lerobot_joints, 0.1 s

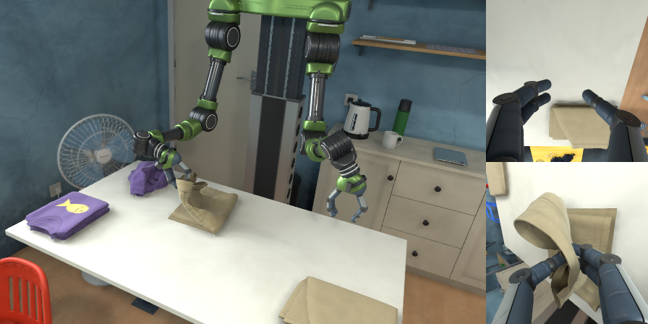R joints 13 11 81 78 -108 81, 518 -129 124, 3 62 -78, 17 -77 -61, 0, tips 0 -8 141, 12 8 145, -12 9 145. L joints 24 13 104 -34 -94 -129, 497 472 183, 0 0 -100, 9 100 0, 47, tips 0 32 146, 12 -32 147, -12 -32 147. Torso joints 678. Base. Camera 1528 537 798, -83 -35 -42, -42 90 7
{"right_j1.pos": 13.0, "right_j2.pos": 11.2, "right_j3.pos": 81.3, "right_j4.pos": 78.3, "right_j5.pos": -108.4, "right_j6.pos": 81.0, "right_grip.pos": 0, "right_thumb_x.pos": 0.0, "right_thumb_y.pos": -7.8, "right_thumb_z.pos": 141.4, "right_index_x.pos": 11.5, "right_index_y.pos": 8.2, "right_index_z.pos": 144.9, "right_middle_x.pos": -11.5, "right_middle_y.pos": 9.5, "right_middle_z.pos": 145.1, "left_j1.pos": 23.8, "left_j2.pos": 13.4, "left_j3.pos": 104.0, "left_j4.pos": -34.3, "left_j5.pos": -94.1, "left_j6.pos": -128.5, "left_grip.pos": 38, "left_thumb_x.pos": 0.0, "left_thumb_y.pos": 32.4, "left_thumb_z.pos": 145.7, "left_index_x.pos": 11.5, "left_index_y.pos": -31.8, "left_index_z.pos": 146.7, "left_middle_x.pos": -11.5, "left_middle_y.pos": -32.2, "left_middle_z.pos": 146.8, "t1.pos": 677.7, "forward.pos": 0.0, "left.pos": 0.0, "turn_left.pos": 0.0}

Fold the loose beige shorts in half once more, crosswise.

{"right_j1.pos": 13.4, "right_j2.pos": 11.3, "right_j3.pos": 80.4, "right_j4.pos": 78.0, "right_j5.pos": -108.6, "right_j6.pos": 80.3, "right_grip.pos": 0, "right_thumb_x.pos": 0.0, "right_thumb_y.pos": 8.9, "right_thumb_z.pos": 132.5, "right_index_x.pos": 11.5, "right_index_y.pos": -6.4, "right_index_z.pos": 137.9, "right_middle_x.pos": -11.5, "right_middle_y.pos": -7.1, "right_middle_z.pos": 137.1, "left_j1.pos": 23.8, "left_j2.pos": 13.4, "left_j3.pos": 104.0, "left_j4.pos": -34.3, "left_j5.pos": -94.1, "left_j6.pos": -128.5, "left_grip.pos": 37, "left_thumb_x.pos": 0.0, "left_thumb_y.pos": 32.7, "left_thumb_z.pos": 145.7, "left_index_x.pos": 11.5, "left_index_y.pos": -31.3, "left_index_z.pos": 146.5, "left_middle_x.pos": -11.5, "left_middle_y.pos": -32.1, "left_middle_z.pos": 146.9, "t1.pos": 677.8, "forward.pos": 0.0, "left.pos": -0.2, "turn_left.pos": 0.0}
